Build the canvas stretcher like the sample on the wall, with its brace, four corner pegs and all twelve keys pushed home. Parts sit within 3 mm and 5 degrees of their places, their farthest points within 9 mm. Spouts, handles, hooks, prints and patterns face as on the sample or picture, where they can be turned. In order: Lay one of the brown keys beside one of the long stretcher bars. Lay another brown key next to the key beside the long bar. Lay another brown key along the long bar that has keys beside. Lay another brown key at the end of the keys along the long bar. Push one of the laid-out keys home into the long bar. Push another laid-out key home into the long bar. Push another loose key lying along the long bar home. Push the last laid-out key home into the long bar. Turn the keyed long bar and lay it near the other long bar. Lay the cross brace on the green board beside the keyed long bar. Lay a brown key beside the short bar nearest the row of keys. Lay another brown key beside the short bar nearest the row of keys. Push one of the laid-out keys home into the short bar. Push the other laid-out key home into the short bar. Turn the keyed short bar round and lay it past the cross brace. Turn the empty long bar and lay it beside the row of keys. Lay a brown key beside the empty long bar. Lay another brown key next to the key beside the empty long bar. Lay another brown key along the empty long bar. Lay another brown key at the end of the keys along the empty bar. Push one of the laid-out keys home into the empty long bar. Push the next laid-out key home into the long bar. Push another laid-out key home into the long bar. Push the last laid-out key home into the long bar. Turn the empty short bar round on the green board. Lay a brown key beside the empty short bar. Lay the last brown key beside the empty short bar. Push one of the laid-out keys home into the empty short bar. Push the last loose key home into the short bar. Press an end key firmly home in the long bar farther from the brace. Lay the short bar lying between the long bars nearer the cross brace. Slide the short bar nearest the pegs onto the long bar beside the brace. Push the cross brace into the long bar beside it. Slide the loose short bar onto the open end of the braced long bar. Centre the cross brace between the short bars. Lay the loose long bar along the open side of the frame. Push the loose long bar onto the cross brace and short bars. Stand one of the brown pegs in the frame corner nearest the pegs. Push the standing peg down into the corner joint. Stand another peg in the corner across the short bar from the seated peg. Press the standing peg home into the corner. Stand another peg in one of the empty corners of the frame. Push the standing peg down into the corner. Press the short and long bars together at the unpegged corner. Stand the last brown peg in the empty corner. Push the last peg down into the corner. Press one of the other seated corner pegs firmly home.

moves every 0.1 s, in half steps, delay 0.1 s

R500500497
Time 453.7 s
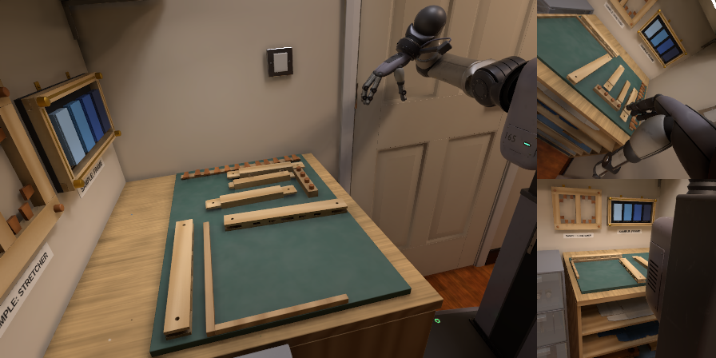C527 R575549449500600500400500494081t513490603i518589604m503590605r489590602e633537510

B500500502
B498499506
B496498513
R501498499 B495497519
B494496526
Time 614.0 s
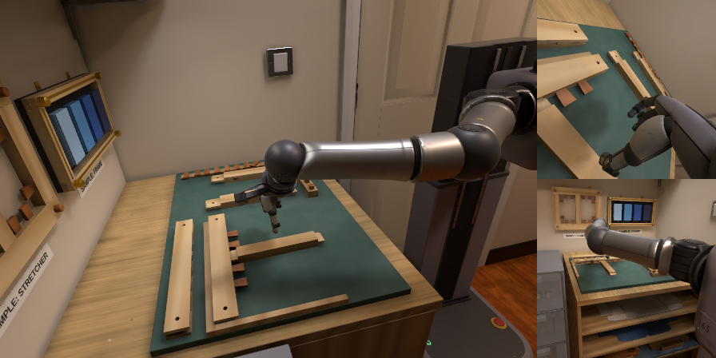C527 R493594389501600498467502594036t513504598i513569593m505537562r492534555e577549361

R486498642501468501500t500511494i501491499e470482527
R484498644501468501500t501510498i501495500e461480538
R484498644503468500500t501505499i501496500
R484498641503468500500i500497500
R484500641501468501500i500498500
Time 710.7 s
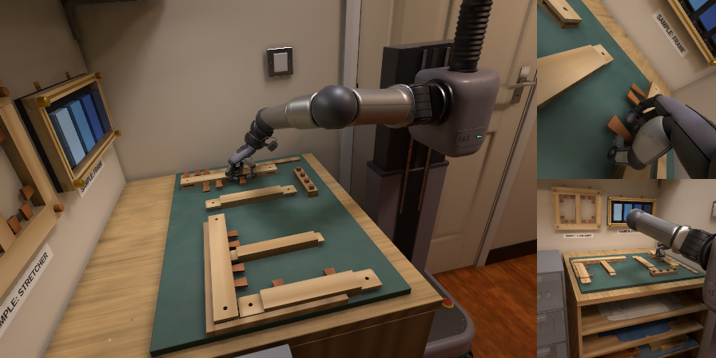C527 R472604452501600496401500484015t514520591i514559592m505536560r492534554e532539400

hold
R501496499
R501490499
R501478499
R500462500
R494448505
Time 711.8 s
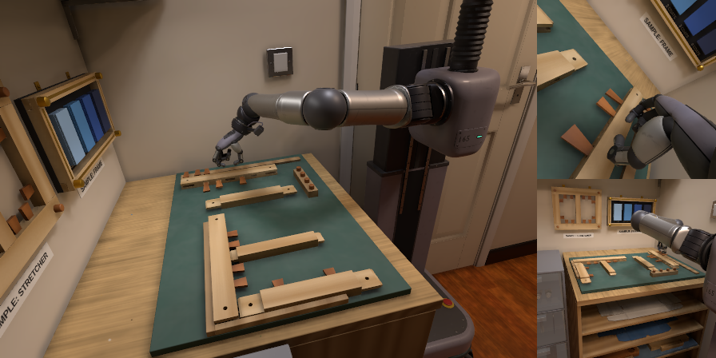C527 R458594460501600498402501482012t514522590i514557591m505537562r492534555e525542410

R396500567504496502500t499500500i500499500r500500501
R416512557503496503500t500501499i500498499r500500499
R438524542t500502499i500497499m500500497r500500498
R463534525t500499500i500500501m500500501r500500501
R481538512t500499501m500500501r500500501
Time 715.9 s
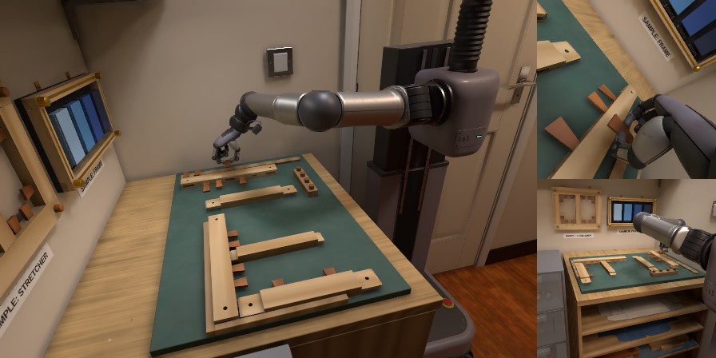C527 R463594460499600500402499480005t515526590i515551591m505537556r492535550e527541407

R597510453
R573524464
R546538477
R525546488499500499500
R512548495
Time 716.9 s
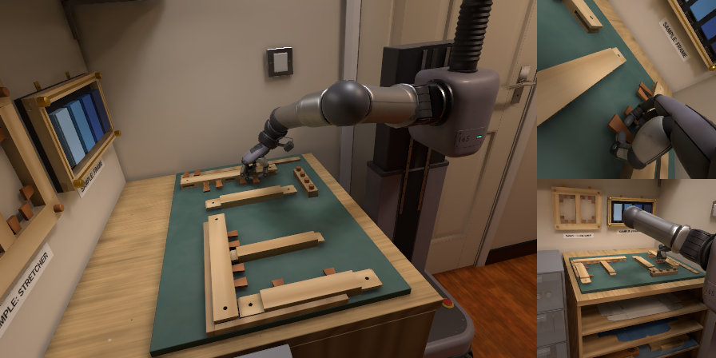C527 R482604450500600500402500481005t515526590i515551591m505537556r492535550e536536395

hold
R501500507497500497500
R498502513494498497500
R498502515494498497500
R498500515
R499498514
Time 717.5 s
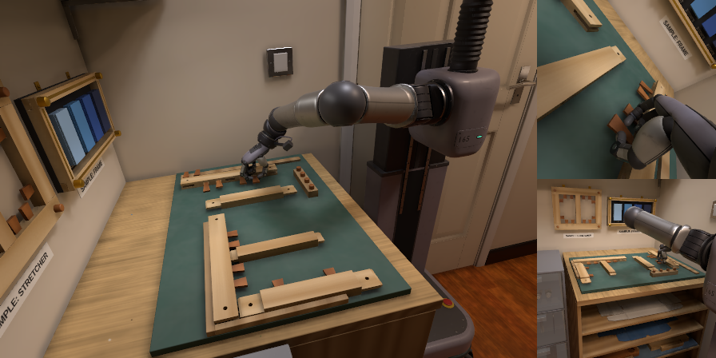C527 R482605452501600498402501480005t515526590i515551591m505537556r492535550e534537398

R501496513
hold
R501498504
Ri500498500
Rr500500501
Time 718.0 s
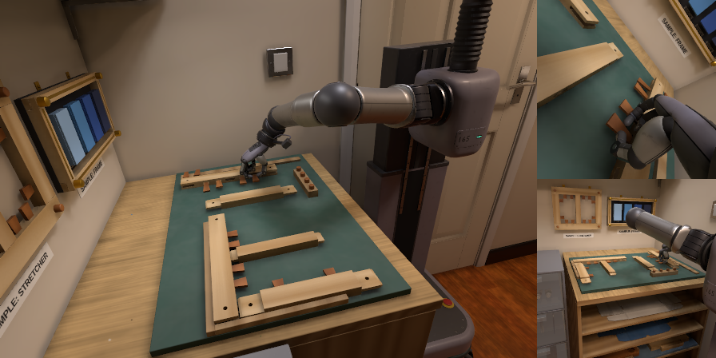C527 R481604454502600497402501480005t515527590i515551591m505537556r492535550e533537399

Rm500500501
Ri501497499
R501498501
R501498504
R500498506
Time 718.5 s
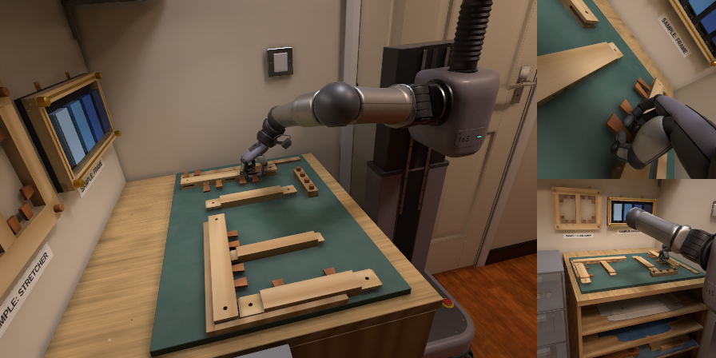C527 R481604454502600497402501480004t515527590i516550592m505537557r492535550e532537399

R501498504
hold
hold
Ri500498499
Rt500501500i500499500
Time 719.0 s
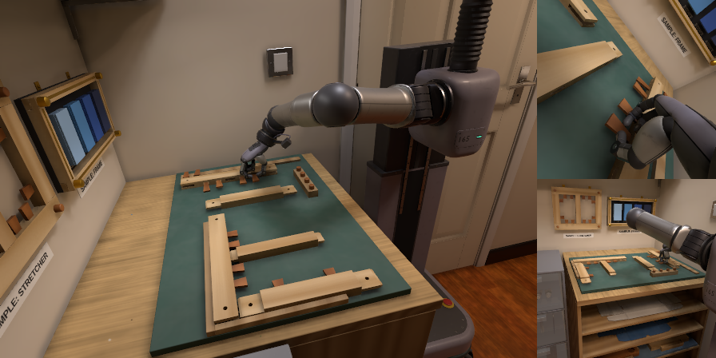C527 R481604455502600497402501480004t515527590i516550592m505537557r492535550e532538400

Rt500499500i500501500
Rt500497500i500503500
Rt500496500i500504500
Rt499493501i499508500m500500502r500499502
Rt500495500m500500504r500499503
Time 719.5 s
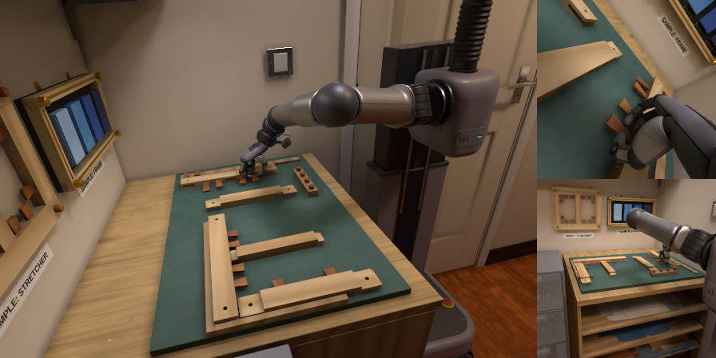C527 R481604455502600497402501480009t515524590i515554592m505537557r492535551e532538400

Rm500500504r500499504
Rt500499500m500500503r500500503
hold
Rm500500501
R503490500
R501480499
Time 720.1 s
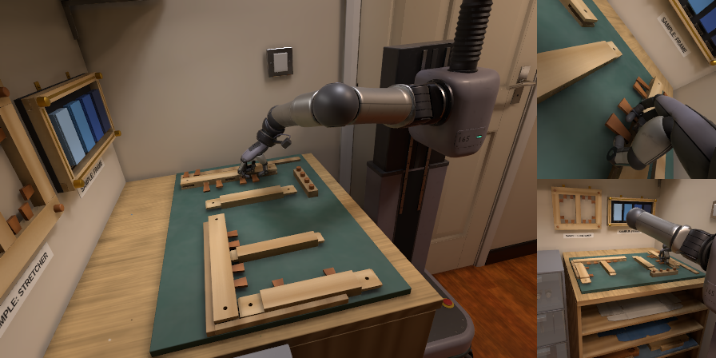C527 R481604455502600497402501480016t514520591i514559592m505537562r492534555e532538400

R499462499
R489452497t500502500i500499500
R457454488t500503499i500497499m500500499
R422464479501500501500t500502500m500500501
R394478472t500502499m500500499
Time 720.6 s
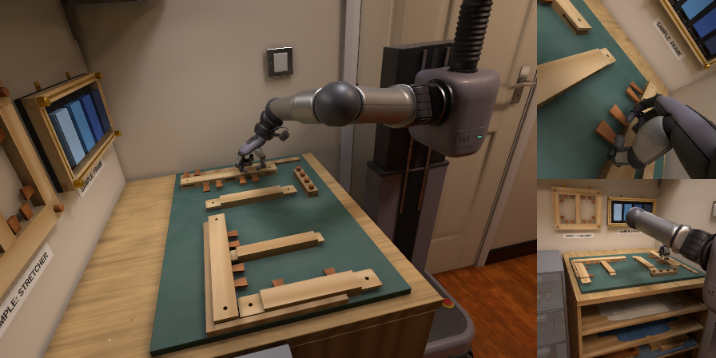C527 R478597454502600497402501480013t514522590i514557591m505537562r492534555e533537399

R381488470504500502500t500501500m500500501
R377494468i500498500m500500499
R380498468503500503500i500500501m500500501
R399508472t500499500
R423520478501500504500i500501500
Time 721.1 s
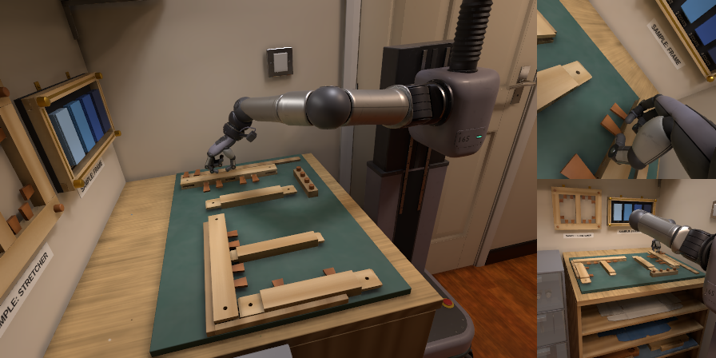C527 R453595448502600499402501480011t514523590i514556592m505537562r492534555e527541406

R453530486
R474534492
R490526495
hold
R501504499
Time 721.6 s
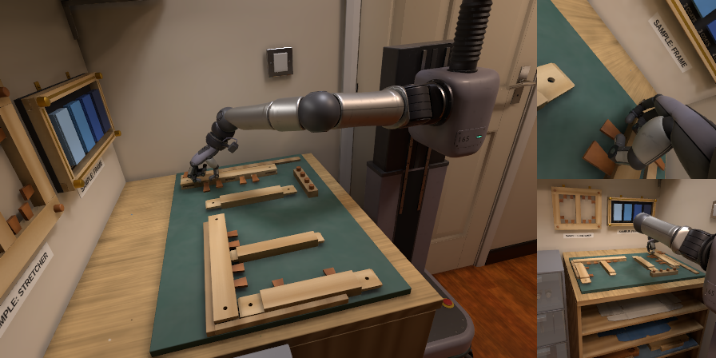C527 R445601446500600500402500480012t514522590i515557591m505537563r492534555e525543409

hold
hold
R503502500508500500500
R503508500518500500500
R501512499526500498500
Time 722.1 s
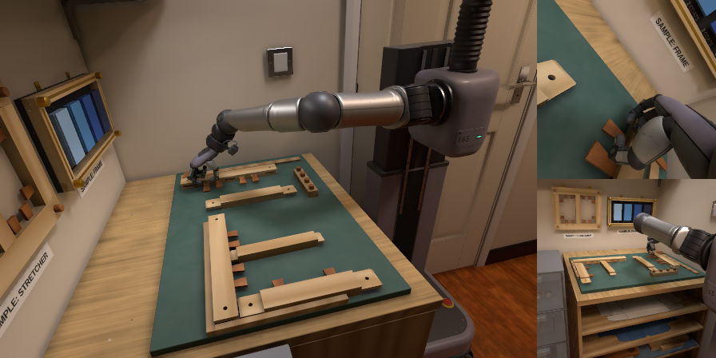C527 R445602446500600504402501480012t514522590i515557591m505537563r492534555e526543408

R501514499527500500500
R501516499521500500500
R501520499
hold
R501508499
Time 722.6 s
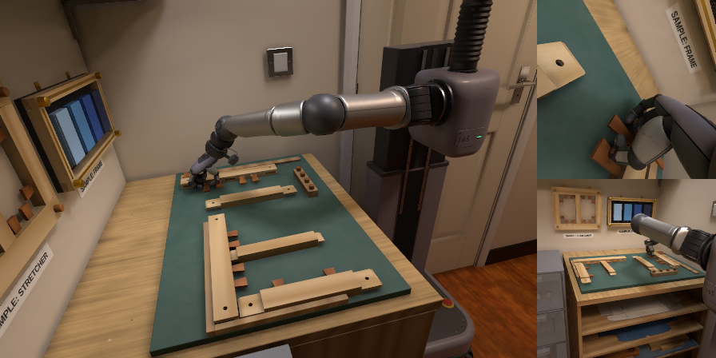C527 R445606446501599516402504481012t514522590i515557591m505537563r492534555e527544406

hold
Rt500504500i500496500
Ri500495500
R503498500t500504500
Ri500495500
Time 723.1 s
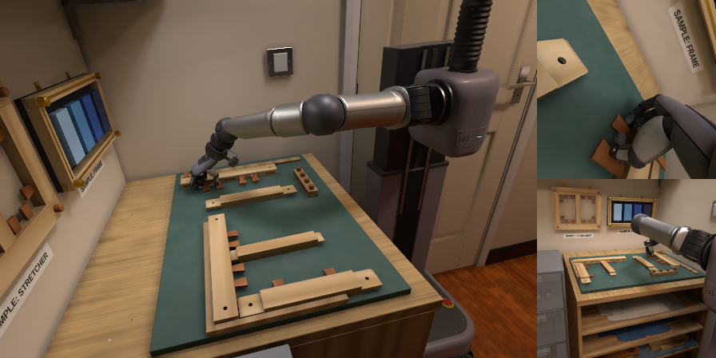C527 R445606446501599517402504481007t514525590i515553592m505537563r492534555e527544406

Rt500498500i500499500
Rt500500499i500497498m500500498r500500499
Rm500500497r500500497
Rt501503499i501497499
Rm500500497
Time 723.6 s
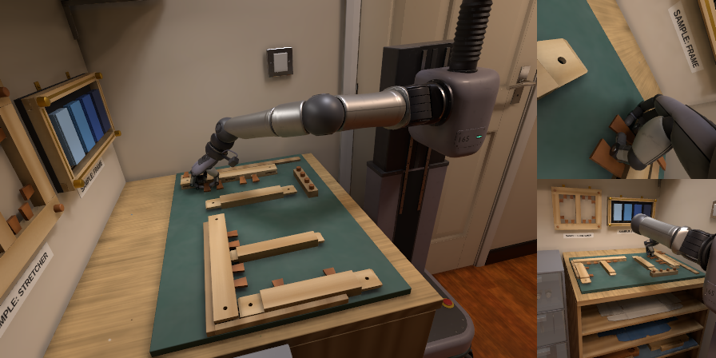C527 R445606446501599517402504481006t514525590i515551591m505537560r492534553e527544406

Rr500500498
Ri500497499m500500497
Rr500501498
Rm500500498
R501498499496500498500
R500496500490502495500
R501494501483504491500
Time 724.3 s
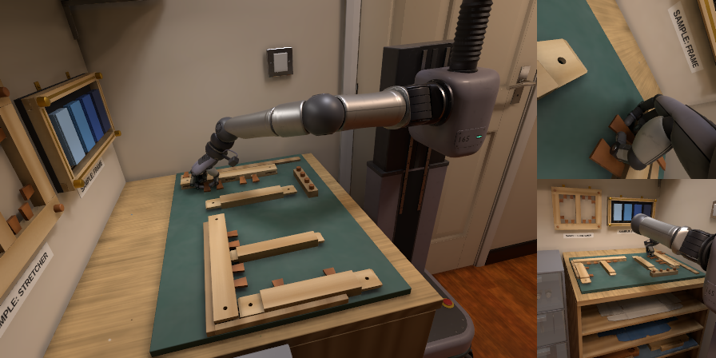C527 R445606446501599515402504480006t515525590i515551591m505537556r492535550e526544407

R500492503477506486500
R501492504477506486500
R501494507482506489500
R501496504489504494500
R501496504
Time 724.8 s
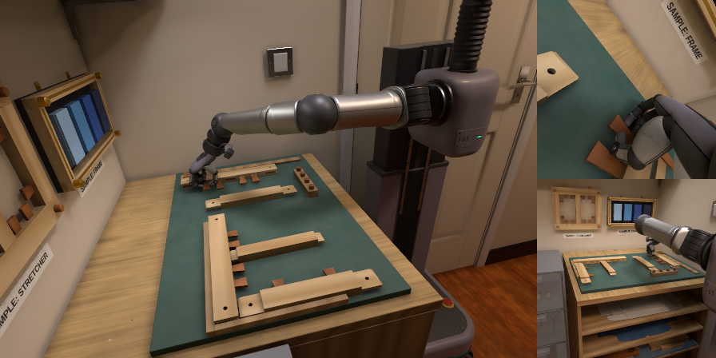C527 R445605447509600503402509483006t515525590i515550591m505537556r492535550e524545412

hold
Rt500503499i501496499
hold
R501498499
Ri500497499
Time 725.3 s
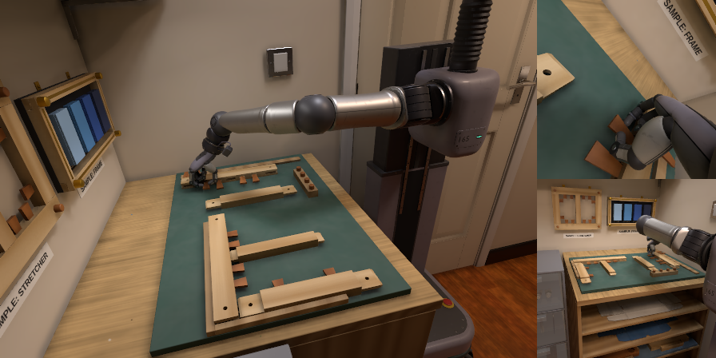C527 R445605447510599500402510484006t515525590i515550592m505537556r492535550e523545413

Rt500501500i500499500
Rt500499500i500501500
Rt500498500i500503500
Rt500496500i500504499
Rt499494500i499507499m500500501r500500501
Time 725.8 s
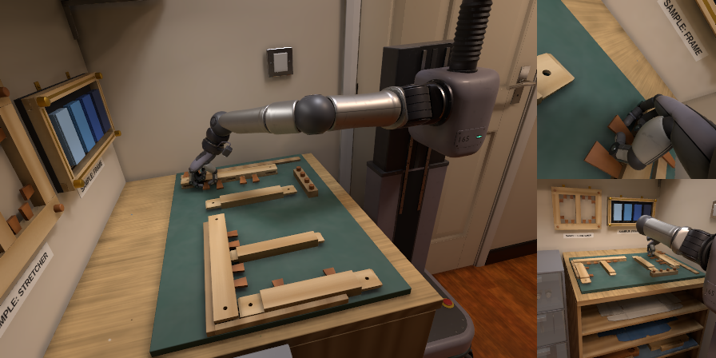C527 R444605447510599500402510484008t515524590i515552592m505537556r492535550e523545413

Rt499497500i499506500m500500503r500499503
Rm500500505r500499504
hold
R503490500m500500503r500500502
R503480500r500500502
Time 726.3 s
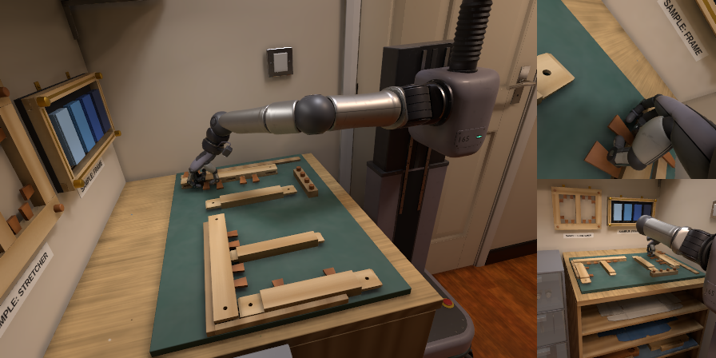C527 R444605447510599500402510484015t514520591i514559592m505537561r492534554e523545413

R503466500m500500501
R501458499
R503456497m500500501
R503460497
R503472497
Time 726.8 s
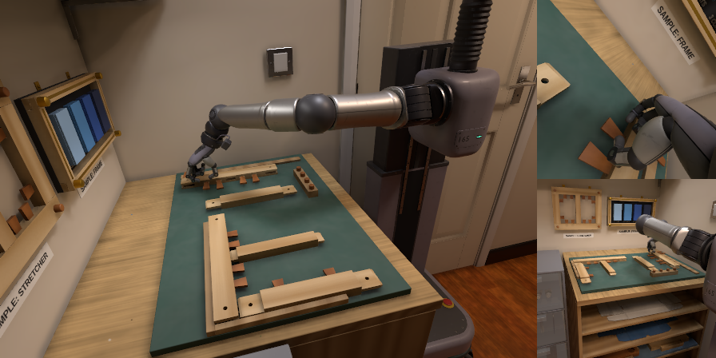C527 R444599447510599500402510484015t514520590i514559592m505537562r492534556e524545412

hold
R501492499
hold
hold
R503498500
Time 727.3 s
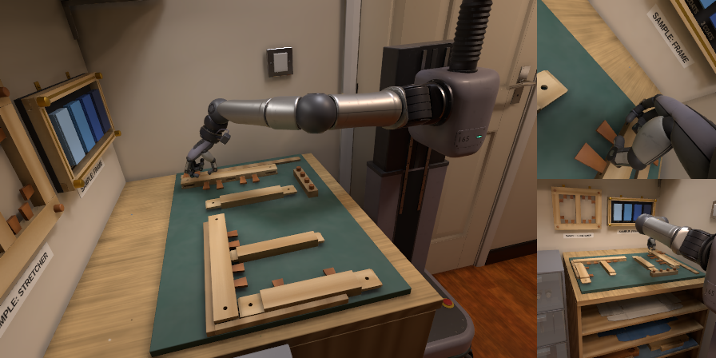C527 R444596447510599500402510484015t514520590i514559592m505536562r492534556e524544412

Rt500499501i500503501
R503498500t500490508i499514505m499503510r500500505
Rt500474512i500533505m498523530r499506523
Rt500460504i503542499m498555532r497540541
Rt498460491i504535492m499567516r496564531
Ri504520492m500548500r498564509
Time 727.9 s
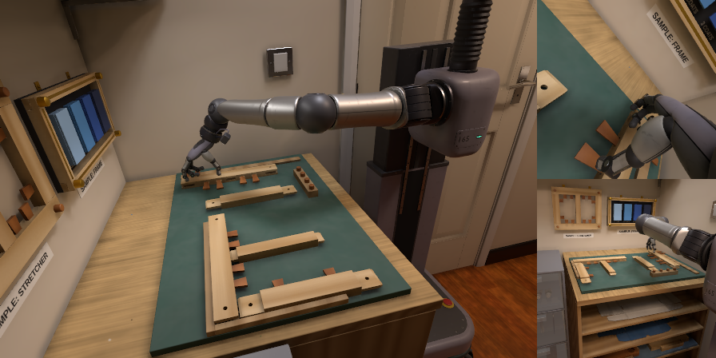C527 R445596447510599500402510484081t514482599i516602594m503585598r489567598e524544412

Rt499488491m500525493r501538493
Rt500494495m500510496r502517493
Rt500498497r501510495
R503498500500508500500t500505505i500491507m500492507r500493506
R503498503501524501500t500512509i500487510m500488509r500489509
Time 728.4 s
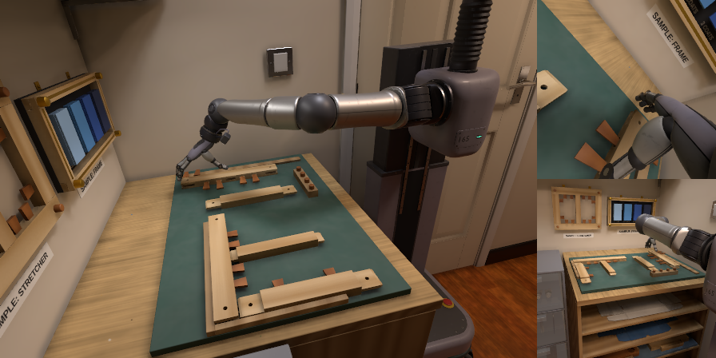C527 R445596447510599500402510485081t513470591i518608591m503609593r489608591e524544412

R501496504503546503500i500487509m500487509r500487509
R503496506504568504500t500508505i500493505m500494504r500494504
R504496507505584506500i500494503m500494503r500496502
R504496510507594507500t500504502i500496502
R502496509508598509500t500502501i500498501m500499500e517528465
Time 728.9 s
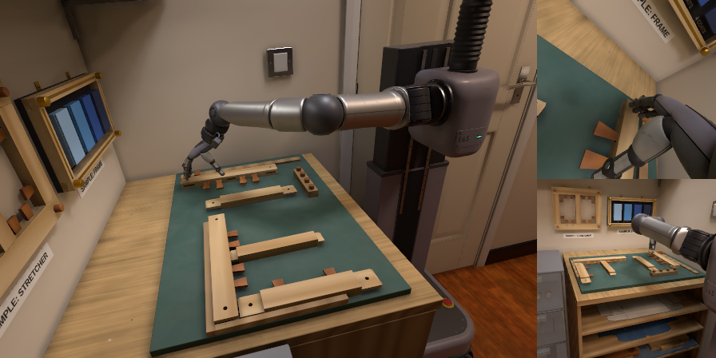C527 R445596448508600498405508530081t513483600i518594601m503594603r490595600e527544405

R501496507508600509500t500498498i500496502m500497501e511538476
R501496507508600509500t500495497i500499501m500499501
R501496507507600510500t500501501i500501500m500501500
R502498509507600510500t500504502i500499500m500501500
R501500507507600510500t500501501i500500499
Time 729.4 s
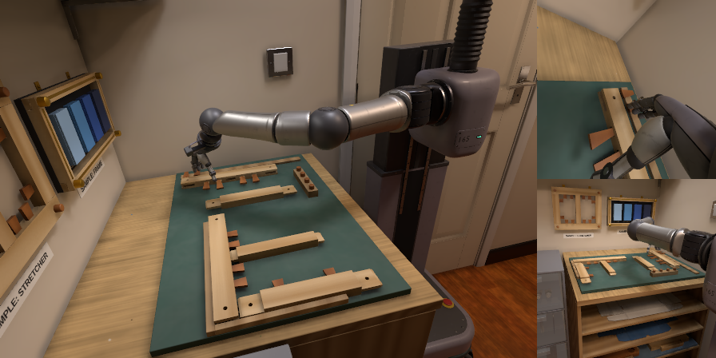C527 R444595450502600500446501584081t513483600i518593602m503594603r490594600e528552403

R502504509507584507500t500502501
R502512509505554506500i500501500
R502514509t500502501i500501500
hold
R503504503
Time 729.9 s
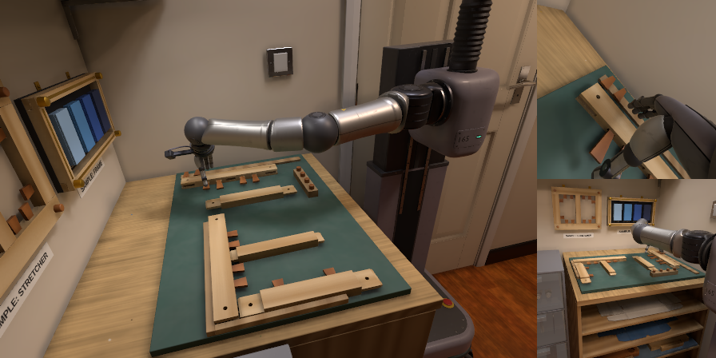C527 R444598451499600503480497598081t512485601i518593602m503594603r490594600e525554409

R503502500
hold
hold
R503508500
R501518501
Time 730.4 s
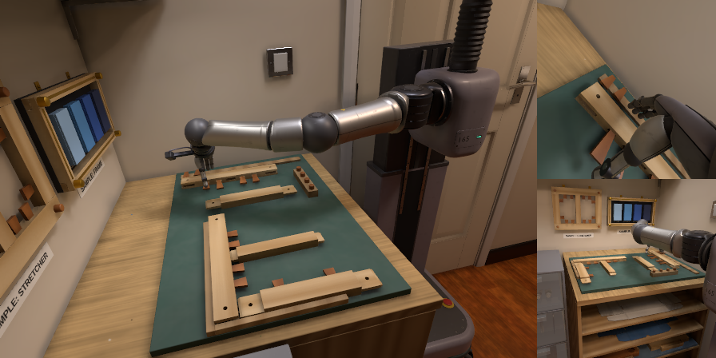C527 R444599452499600503481497598081t512485601i518593602m503594603r490594600e524555409

R501524501500502500500
R501524501t500504502i500497502m500496502r500495502
R501518501t500512503i500489503m500488502r500487502
R503512500t500513503i500488503m500488502
R503506500i500491501m500489500r500488500
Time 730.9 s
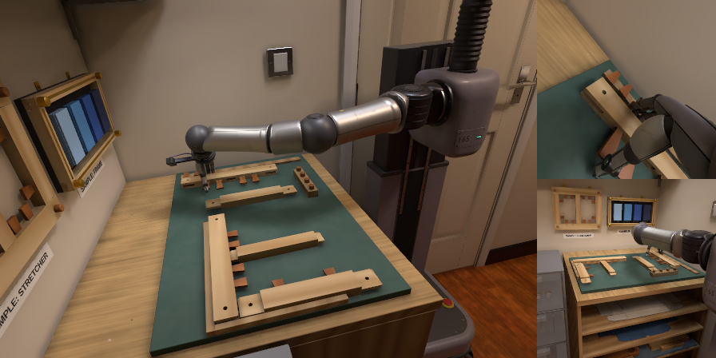C527 R444603452499600503481497598081t513492604i518586605m503586605r490585602e524556410

R504502502t500494498i500498500m500497500r500499500
R501500504t500499500i500496501m500500501r500498500
R501498507t500511502i500489501m500497500r500497501
R501496510t501526503i499483501m500493500r500495501
R499496511t501531502i499481499m500488499r500496500
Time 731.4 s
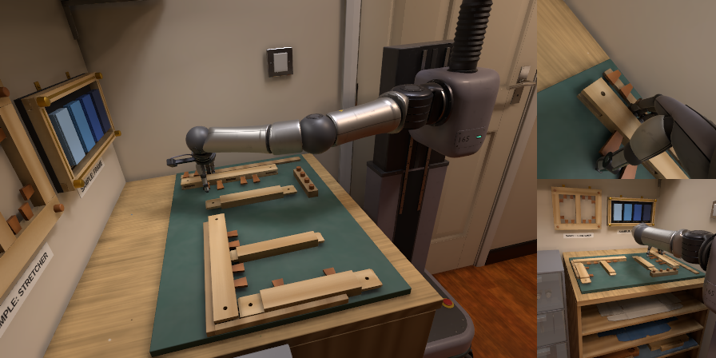C527 R444603453499600503481497598064t512500605i518574606m503578605r490578603e524556411

Rt501527500i500482498m500489499r500497500
Ri500481498r500497500
R503498503r500496500
Rt502525498
R503498500500500500500r500497500
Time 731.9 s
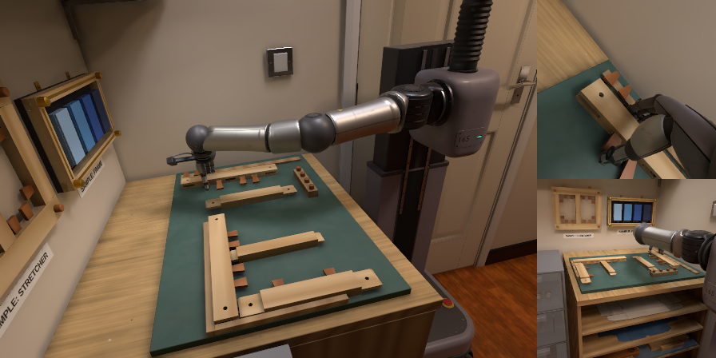C527 R444603454499600503481497598058t512502606i518573606m503574605r490574602e523556412

Rr500497500
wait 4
Rm500494500
hold
Rr500497500
Rt501519500i499487499m500495500r500498500
R503498497t500506501i500496500m500498500r500499500
R504498496t500499500i500501500m500501500r500501500
Rt500498500i500502500m500502500r500503500
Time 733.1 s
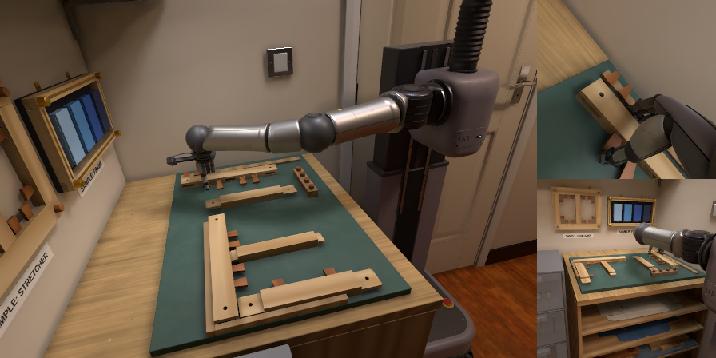C527 R444603454499600503481497598059t512502606i517573606m503574605r490574602e523556412

Rt500498500i500503500m500504500r500504500
Rt500497500i500504500m500504500r500505500
Rt500493499i500509500m500509500r500508500
hold
Rt500494499
